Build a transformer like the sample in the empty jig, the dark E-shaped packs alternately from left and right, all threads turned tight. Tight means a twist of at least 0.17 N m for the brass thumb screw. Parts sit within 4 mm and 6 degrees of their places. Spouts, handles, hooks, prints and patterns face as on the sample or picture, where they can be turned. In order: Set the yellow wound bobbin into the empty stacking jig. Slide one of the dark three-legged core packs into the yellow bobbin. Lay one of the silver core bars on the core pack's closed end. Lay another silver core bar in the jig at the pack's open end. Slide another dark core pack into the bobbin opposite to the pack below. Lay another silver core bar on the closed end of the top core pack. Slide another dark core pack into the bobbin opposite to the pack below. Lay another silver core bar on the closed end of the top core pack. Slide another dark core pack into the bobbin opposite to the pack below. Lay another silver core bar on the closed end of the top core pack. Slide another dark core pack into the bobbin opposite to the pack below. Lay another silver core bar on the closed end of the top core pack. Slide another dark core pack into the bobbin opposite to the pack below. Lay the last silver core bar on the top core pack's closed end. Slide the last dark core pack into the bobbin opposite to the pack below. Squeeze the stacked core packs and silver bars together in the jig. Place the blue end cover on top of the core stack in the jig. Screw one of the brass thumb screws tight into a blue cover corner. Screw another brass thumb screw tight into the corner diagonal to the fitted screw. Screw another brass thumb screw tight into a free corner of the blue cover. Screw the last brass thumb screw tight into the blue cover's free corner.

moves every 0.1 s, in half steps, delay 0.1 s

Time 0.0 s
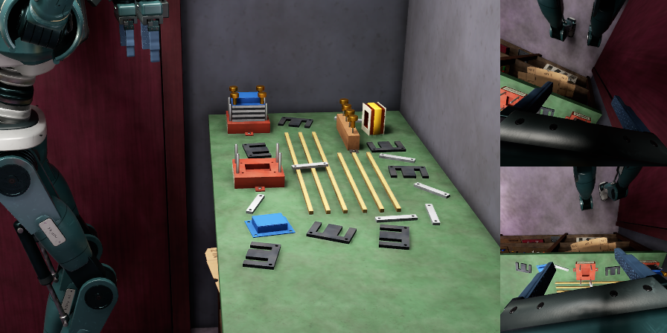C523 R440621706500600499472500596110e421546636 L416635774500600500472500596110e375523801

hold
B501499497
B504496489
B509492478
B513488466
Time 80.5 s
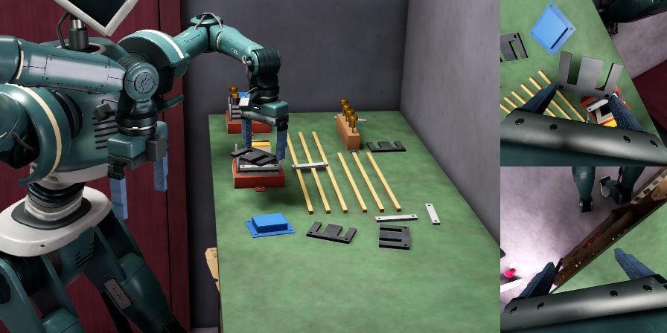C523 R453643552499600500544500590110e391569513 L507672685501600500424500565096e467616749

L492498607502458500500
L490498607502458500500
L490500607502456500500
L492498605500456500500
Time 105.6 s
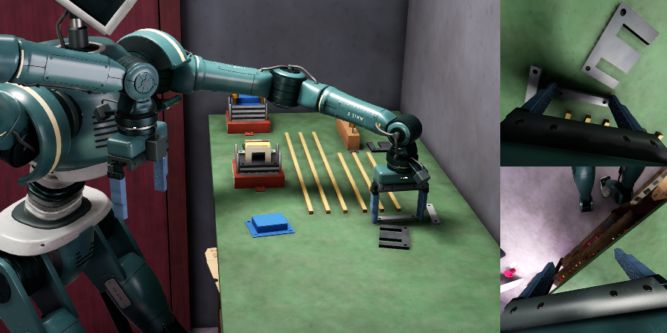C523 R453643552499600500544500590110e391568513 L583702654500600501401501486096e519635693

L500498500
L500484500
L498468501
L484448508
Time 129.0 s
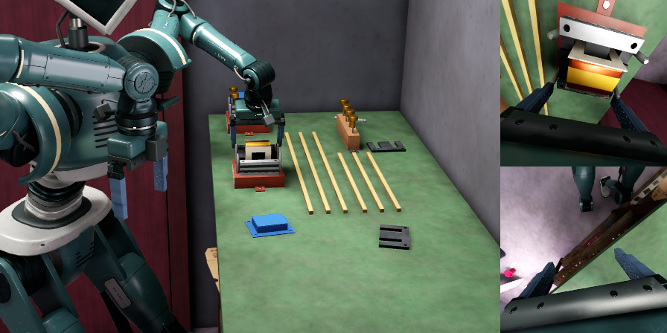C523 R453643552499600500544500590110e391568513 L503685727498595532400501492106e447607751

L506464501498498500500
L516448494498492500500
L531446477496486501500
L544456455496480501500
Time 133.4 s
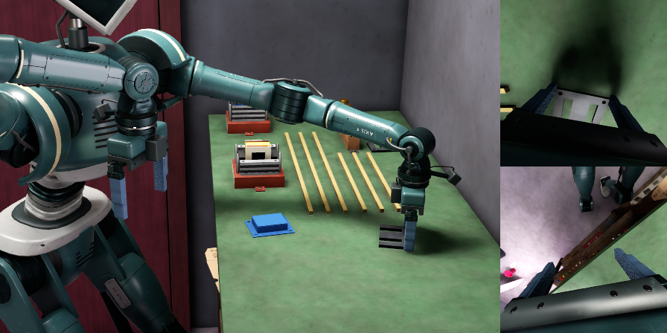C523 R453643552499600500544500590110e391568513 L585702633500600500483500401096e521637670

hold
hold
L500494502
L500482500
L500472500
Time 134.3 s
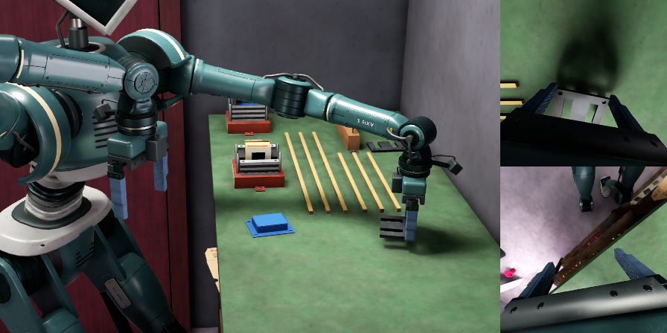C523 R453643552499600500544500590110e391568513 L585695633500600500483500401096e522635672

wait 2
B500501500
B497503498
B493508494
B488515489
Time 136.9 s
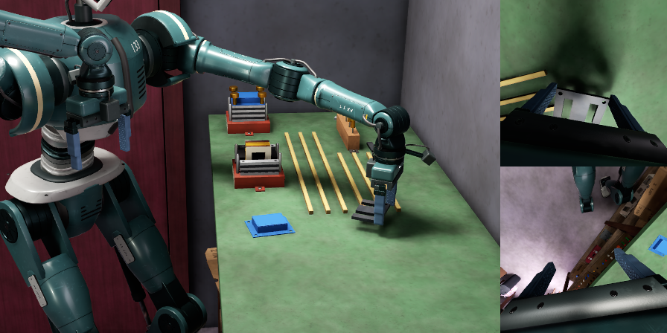C523 R427643600499600500563501578110e359568576 L575695650500600500461500408096e521635702

B496505497
L500498500 B495506496
B495506495
B495507495
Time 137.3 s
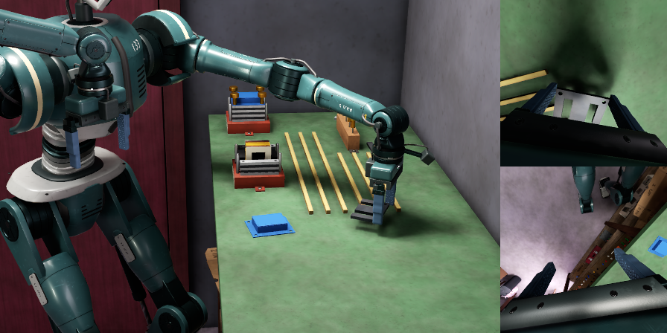C523 R426643603499600500564500577110e358568579 L574695650500600500461500408096e522635704

B494507495
B494508495
B493508494
B493508494
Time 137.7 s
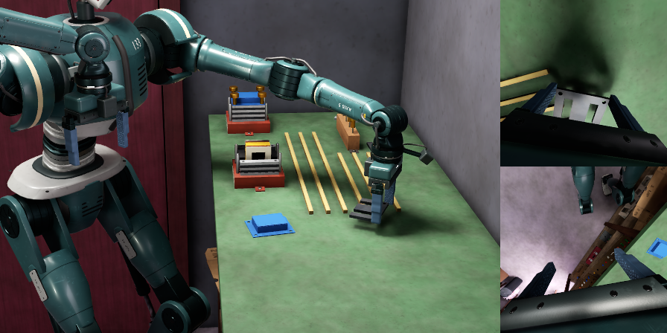C523 R425643606499600500565500576110e356568584 L574695652500600500459500409096e522635706

B493508494
B494508494
B493509494
B493509494
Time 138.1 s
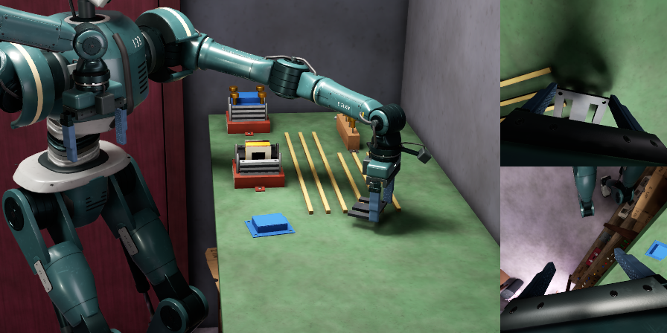C523 R424643610499600500566500575110e354568589 L573695653500600500457500409096e522635708

B493508494
B493508494
B493508494
B494508494
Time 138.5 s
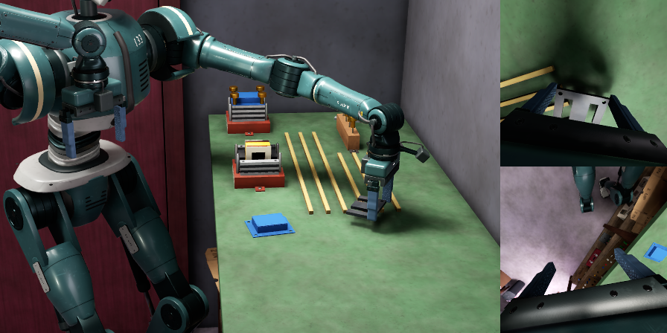C523 R422643615499600500568500574110e353568595 L572695655500600500456500410096e522635711

B495507494
B495506495
B495506496
B495505496
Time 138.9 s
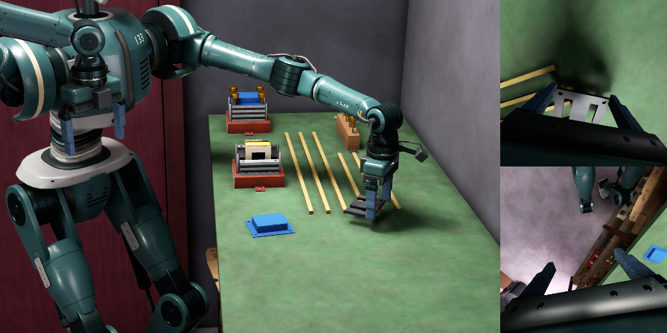C523 R421643618499600500569500572110e351568600 L572695656500600500454500411096e523635713

B496505497
B497504497
B498503498
B498502498
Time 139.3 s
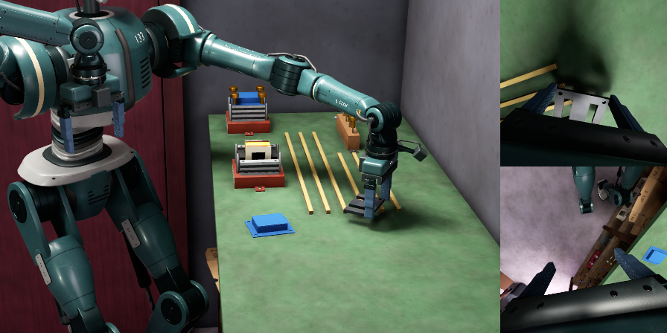C523 R420643621499600500569500572110e350568603 L572695657500600500454500411096e523635714

B498502499
hold
hold
B500500499
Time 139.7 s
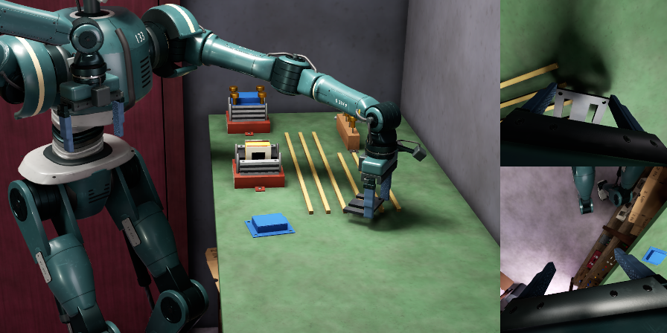C523 R420643622499600500570501572110e350568604 L571695657500600500453500412096e523635715

B499501499
B498502498
B498503498
B498503498
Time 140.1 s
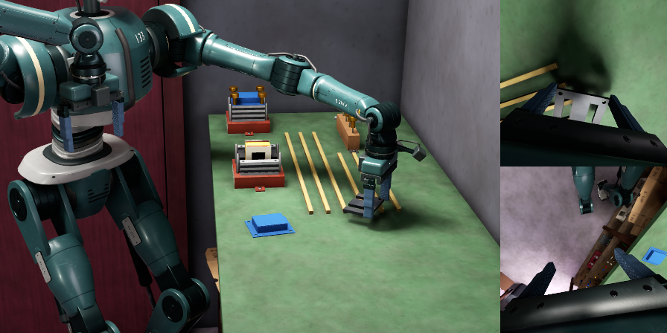C523 R420643622499600500570500571110e350568605 L571695657500600500453500412096e523635715

B497503498
B497503497
B497504497
B497504497
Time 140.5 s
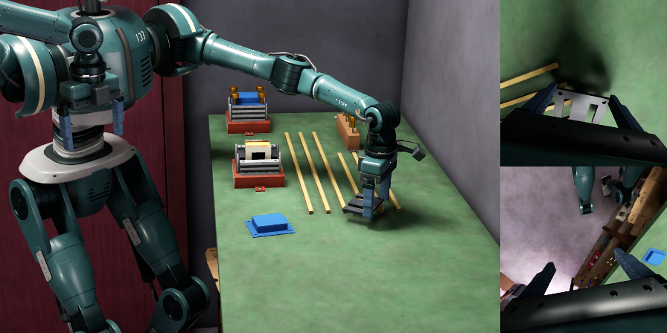C523 R419643624499600500570500571110e349568607 L571695658500600500452500412096e523635716

B497504497
B496504497
B496504497
B497504497
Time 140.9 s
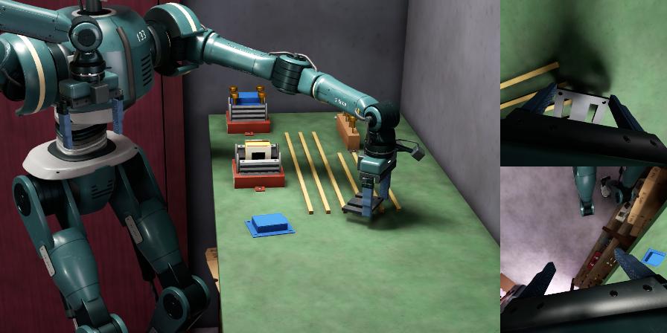C523 R419643626499600500571500570110e348568609 L571695658500600500452500413096e524635717

B498504498
B498503498
B498502498
B498502498
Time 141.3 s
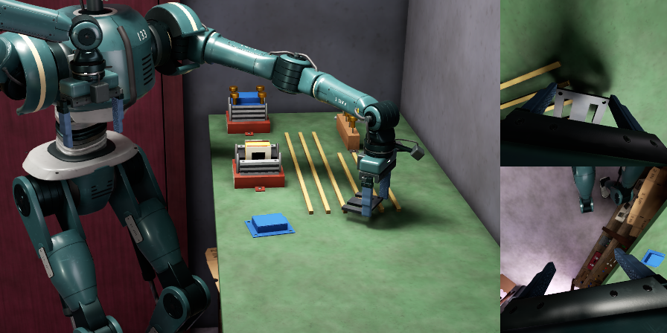C523 R419643628499600500572501570110e348568612 L571696659500600500451500413096e524635718

hold
B499501500
hold
hold
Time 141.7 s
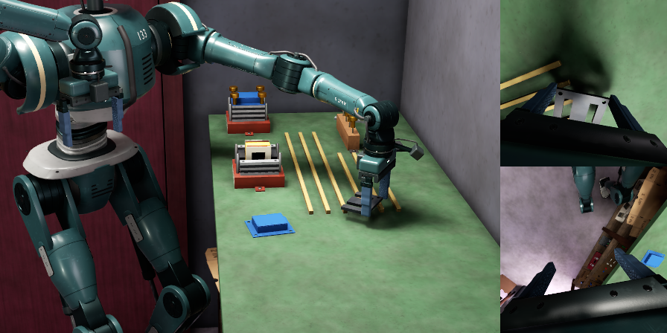C523 R418643628499600500572501570110e348568613 L571695659500600500451500413096e524635718

hold
L500496500
L500488500
L496476500
L483462508500506500500
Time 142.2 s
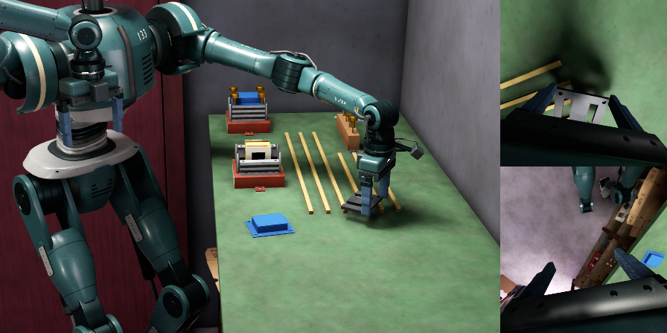C523 R418643628499600500572500570110e348568613 L571695660500600500451500413096e524634718

L467452515500514500500
L446456524500524502500
L429468529500532502500
L415484537500538502500
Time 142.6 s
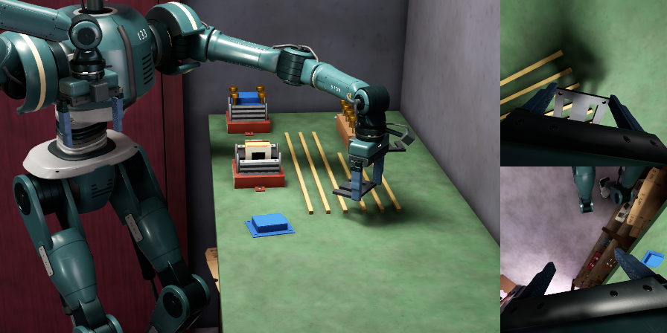C523 R418643628499600500572500570110e348568613 L564686662501600500442500418096e528632728

L408494540502540502500
L404500540502540502500
L406500540502542502500
L406500542500542502500
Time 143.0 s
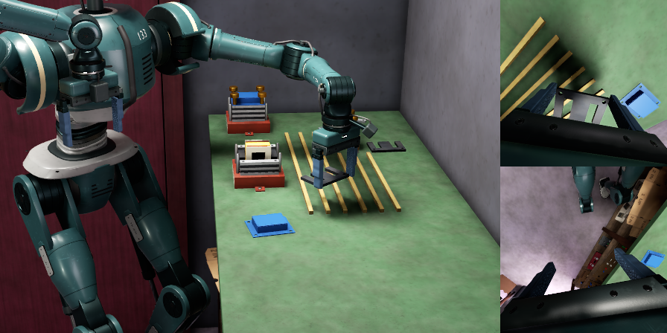C523 R418643628499600500572500570110e348568613 L546684670501600500422501437096e530633743

L404500542500542502500
L404500540500542502500
L406500540502540502500
L411500537502538502500
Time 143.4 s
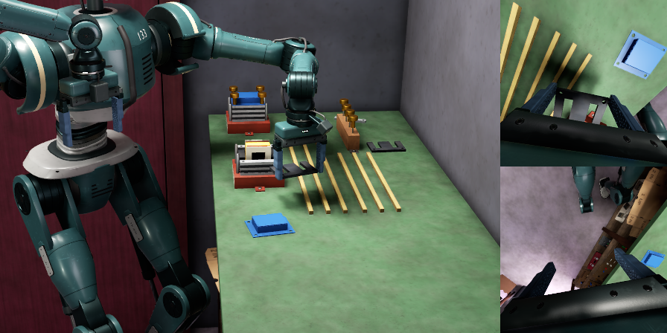C523 R418643628499600500572500570110e348568613 L526684678501600500407501464096e529634753

L419500534502536502500
L435502535502528500500
L453500535500520500500
L475500531
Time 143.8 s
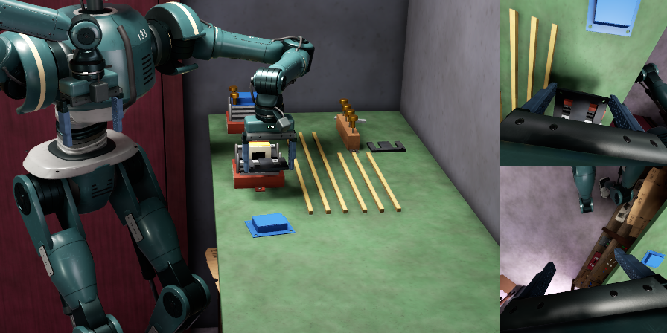C523 R418643628499600500572500570110e348568613 L509684686501600501401501488096e529634758

L490498523500504502500
L497498512
hold
hold
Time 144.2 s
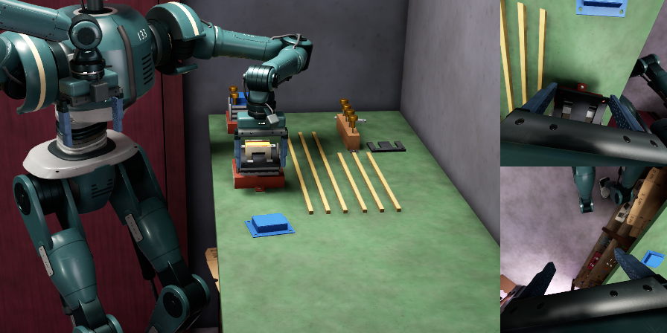C523 R418643629499600500572500570110e348568613 L506684691501600500400501493096e528634762

L502500502
L500504504
L501506506
L499504508
L499500510
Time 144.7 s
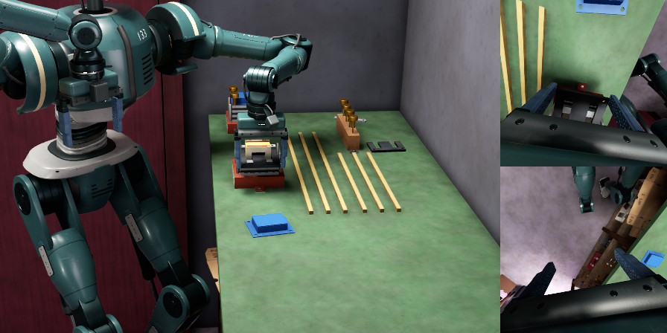C523 R418643628499600500572500570110e348568613 L506685692500600500400500493096e528634763

L499498512
L499498512
L499498510
L499498510
